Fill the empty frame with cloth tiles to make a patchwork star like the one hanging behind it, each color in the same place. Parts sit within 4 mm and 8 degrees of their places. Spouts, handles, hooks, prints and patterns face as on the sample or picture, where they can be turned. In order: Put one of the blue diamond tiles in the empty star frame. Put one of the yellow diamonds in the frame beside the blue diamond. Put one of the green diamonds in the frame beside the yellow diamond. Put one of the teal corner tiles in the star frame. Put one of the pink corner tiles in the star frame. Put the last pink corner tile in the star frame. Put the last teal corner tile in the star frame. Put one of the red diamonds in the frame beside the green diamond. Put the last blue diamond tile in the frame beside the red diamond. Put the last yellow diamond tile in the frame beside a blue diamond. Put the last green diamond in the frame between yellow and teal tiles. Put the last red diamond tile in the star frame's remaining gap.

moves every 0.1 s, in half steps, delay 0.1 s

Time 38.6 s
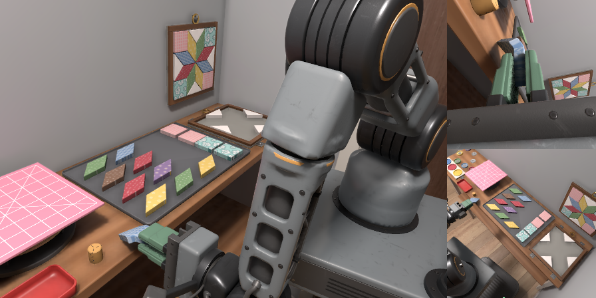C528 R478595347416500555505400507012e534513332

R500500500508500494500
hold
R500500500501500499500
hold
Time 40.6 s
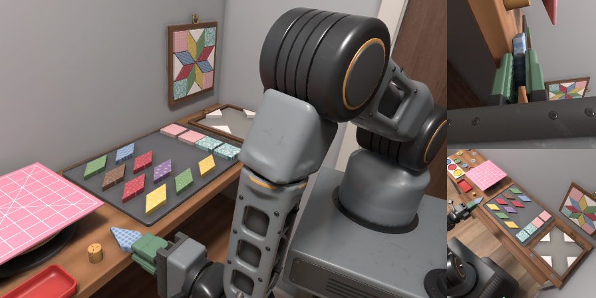C528 R474603350416500555500400500012e528520333

R500500500500500500534
hold
hold
hold
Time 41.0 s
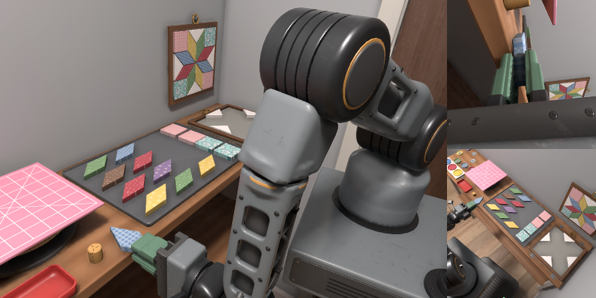C528 R474603350416500555500400500012e528520332

hold
hold
hold
hold
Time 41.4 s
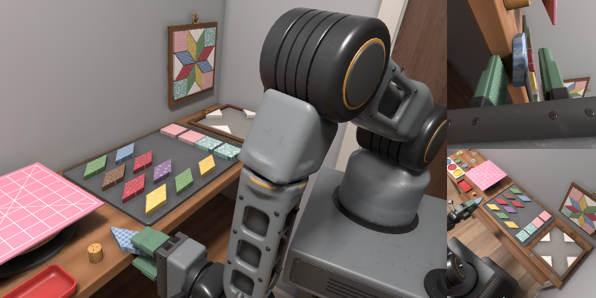C528 R474603350416500555500400500044e528520332

hold
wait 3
R506500497
R513500493
R520498488
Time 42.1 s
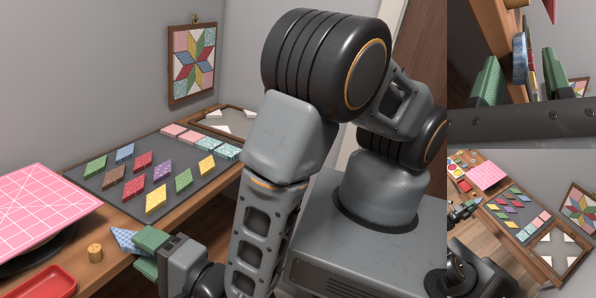C528 R475603349416500555500400500046e529520332

R527498484
R532498481
R531496480
R522494485
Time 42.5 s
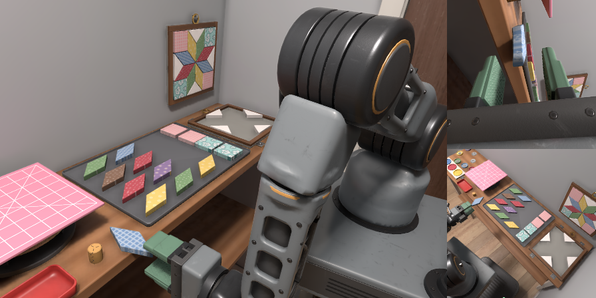C528 R481603346416500555500400500046e532519329

hold
R501498499496502502500
R500498500490504504500
R500494500485508507500
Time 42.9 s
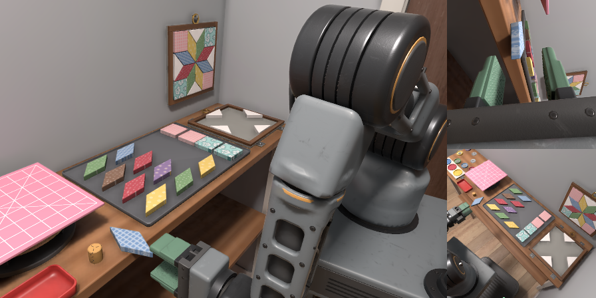C528 R483602344417501555501400502046e535518327

R499490501476514510500
R499486501466520515500
R500484500455524521500
R499482501445530525500
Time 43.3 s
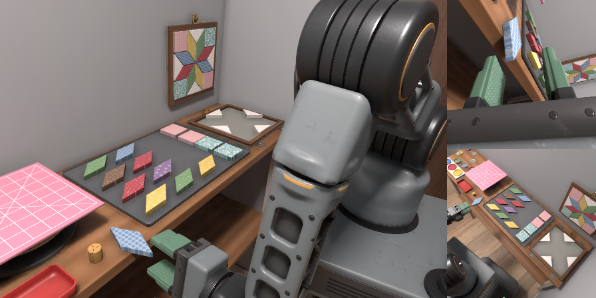C528 R483600344423505564511403522046e536516328

R497480503437538531500
R496480504431544534500
R496482504429548537500
R496482504429554540500
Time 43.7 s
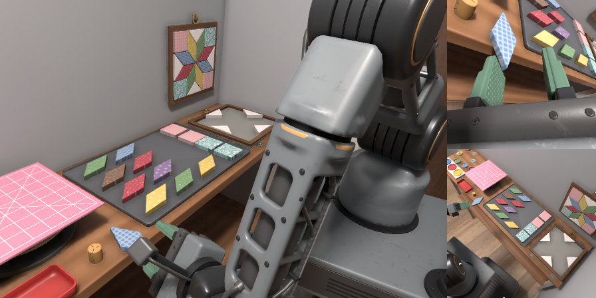C528 R482595345441524577543429555046e538509332

R494484503430558541500
R493488504433560541500
R493490507436564541500
R492492509437566540500
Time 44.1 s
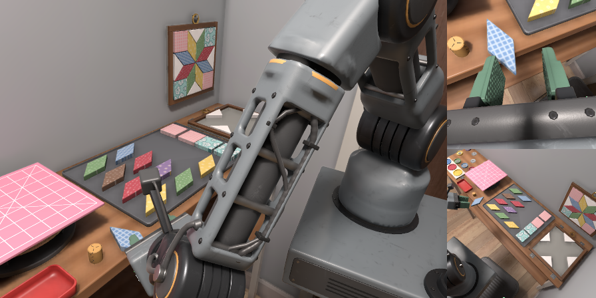C528 R481592346464551578583478552046e539501339

R490494507440570539500
R490498507444574538500
R489500506447576535500
R489502509450578532500
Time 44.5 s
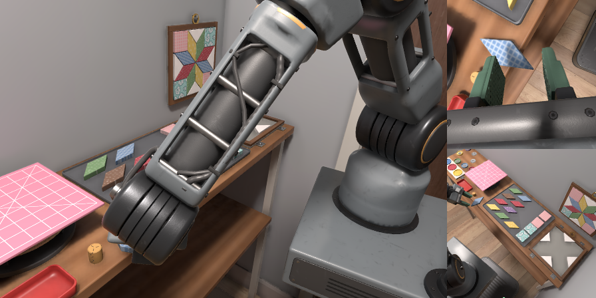C528 R479591347484575564598519502046e539496347

R487504510453580532500
R487508510455584529500
R486508509460586525500
R485510510461586521500
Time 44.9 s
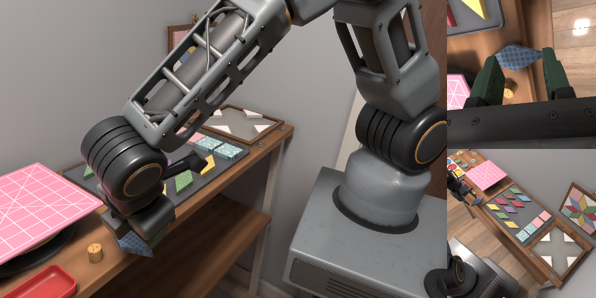C528 R476592349497592539573528438046e538494355

R485512510465584519500
R485512510468578516500
R486510509472570512500
R489508509478560509500
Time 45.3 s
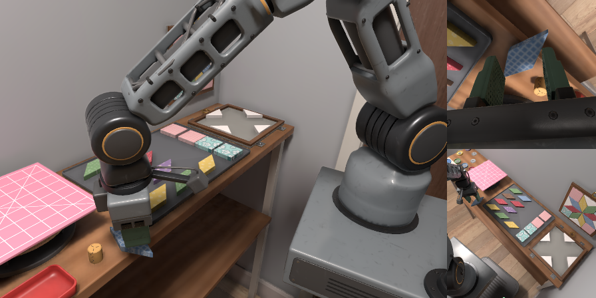C528 R472595351501599514521513403046e536493362

R490508507483550506500
R492506506489538503500
R494504503493524502500
R497502503496514502500
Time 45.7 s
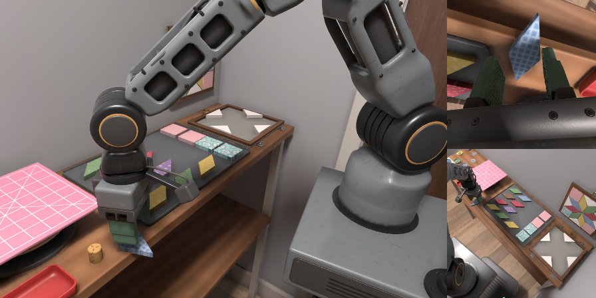C528 R470596353501600502486502401046e535493366

R499502501496508502500
R500500500
hold
hold
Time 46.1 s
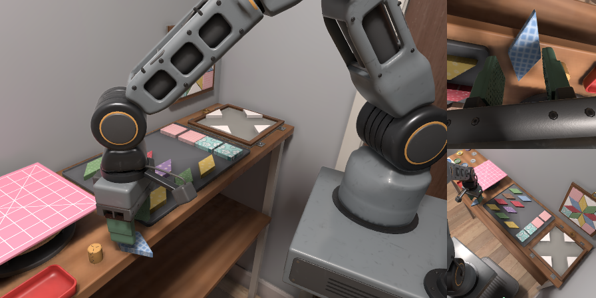C528 R470596353500600500481500402046e535493367

hold
R496510499500498500500
R494520497500496500500
R494528497500496500500
R496530496500496500500
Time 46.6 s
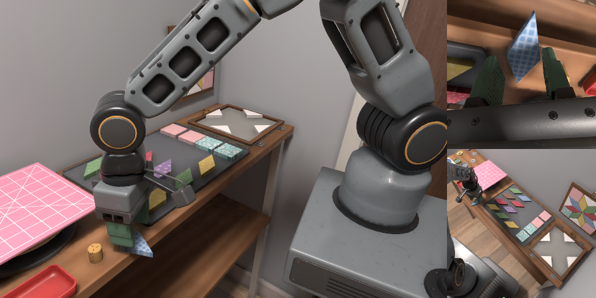C528 R469599352500600500483500401046e533495366

R497526497
R499518499
R500508500
hold
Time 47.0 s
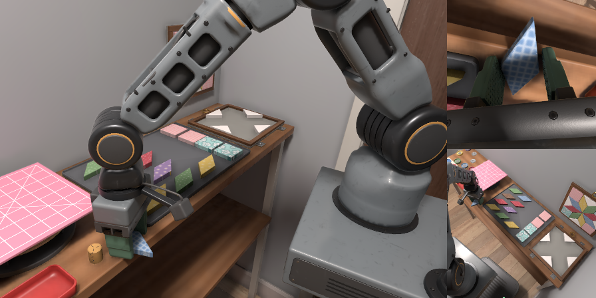C528 R469604352500600500485500401046e530497365

hold
R500502500500500500491
hold
hold
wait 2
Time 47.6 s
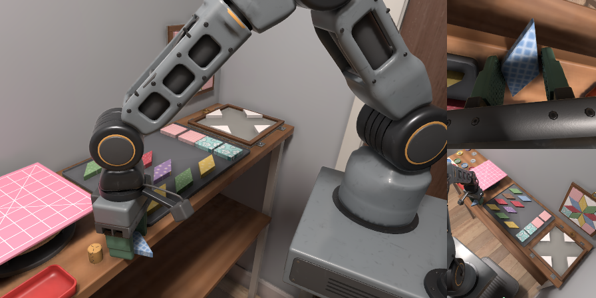C528 R469604352500600500485500401040e530497365

hold
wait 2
R501498501
R501492501
R499486501
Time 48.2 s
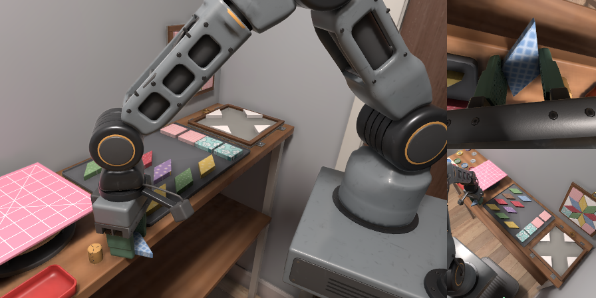C528 R469604352500600500485500401039e530497365

R499480501
R500478500
R501476501
R503480506500502500500
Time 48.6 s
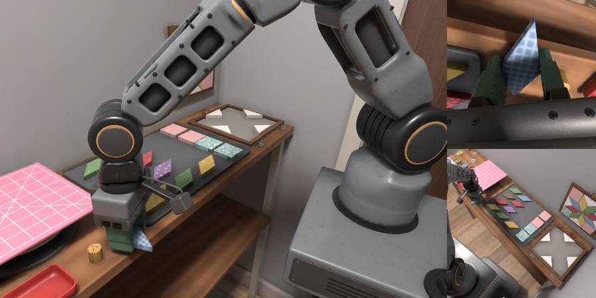C528 R469600352500600500485500401039e532496366

R503486511500506500500
R506492520500510500500
R508498527501512499500
R514500538501516499500
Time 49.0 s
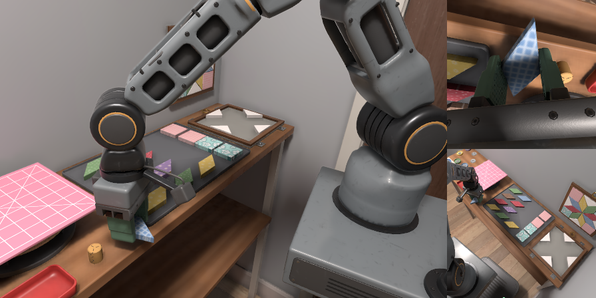C528 R470597354500600500481500402039e534494367

R517500546500520500500
R520498558500526500500
R520498566500530500500
R523498574500534500500
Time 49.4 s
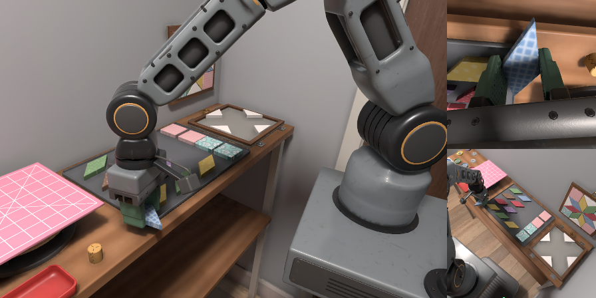C528 R473597364500600500466500406039e536491372

R527496579500536500500
R529492583501538501500
R529490586501538501500
R527490587501538499500
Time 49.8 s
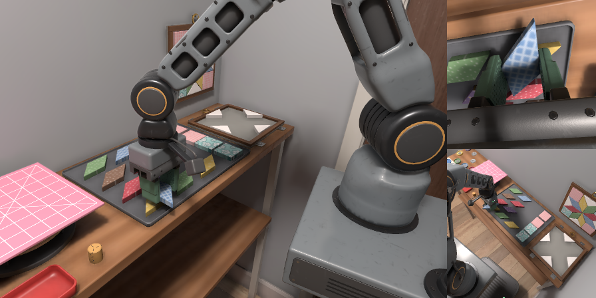C528 R478596381500600500443500418039e540488379

R527490587501540499500
R527488587501540499500
R529490586500538500500
R529492586500538500500
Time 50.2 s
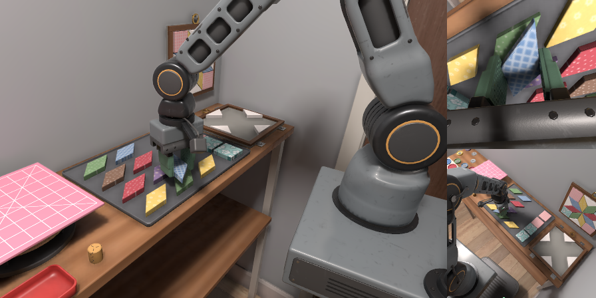C528 R484594400500600500422500438039e545486386

R529494586501540499500
R529496586501540499500
R526498586501538501500
R526500586501538501500
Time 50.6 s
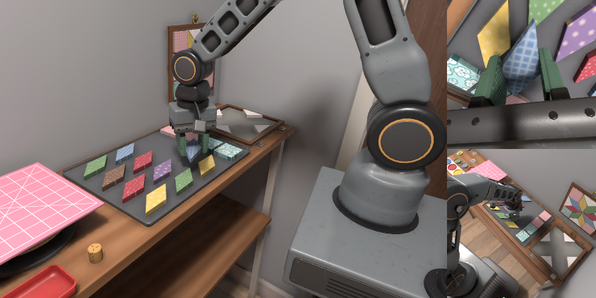C528 R490592419500600499407500463039e548486393

R527500587501540499500
R527500587501540499500
R529500586501538499500
R529500586500538500500
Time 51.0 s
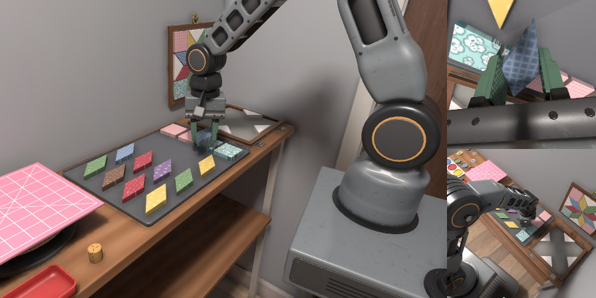C528 R496592437500600500400500492039e549487401

R526500586500538500500
R526500586503538500500
R526500583503538500500
R524500576500534500500
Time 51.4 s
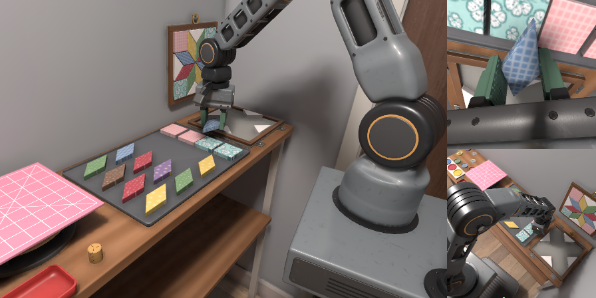C528 R502592456500600500402500520039e550491409

R521502570500530500500
R520502560501528499500
R517502552501524499500
R514502541500518500500
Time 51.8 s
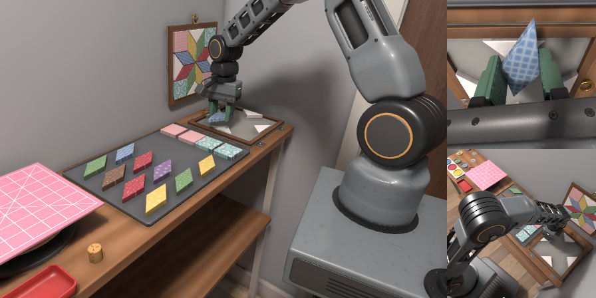C528 R507592471500600500410500543039e551495417

R509504531500514500500
R505502521503510500500
R505502513503506500500
R504502507
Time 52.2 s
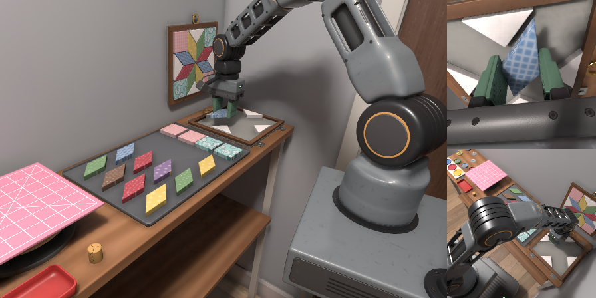C528 R509593478500600500415500553039e551497421

R502502504500502500500
hold
hold
hold
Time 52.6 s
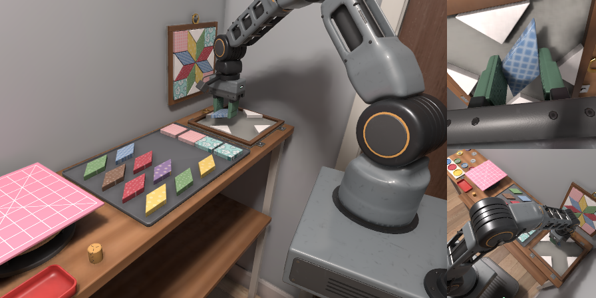C528 R510593479500600500416500554039e551498422

R499504499
R499510499500502500500
R497516497
R498518496500502500500
R500520497
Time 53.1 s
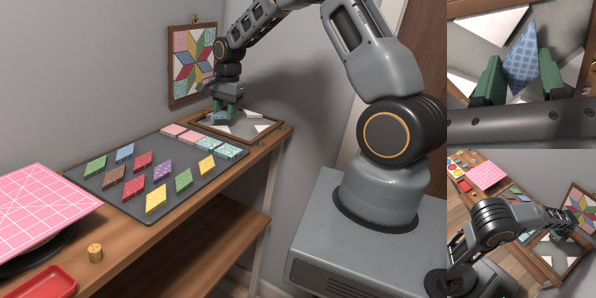C528 R510595479500600500417500555039e551498422

R500518500
R500512500
R500506500
hold
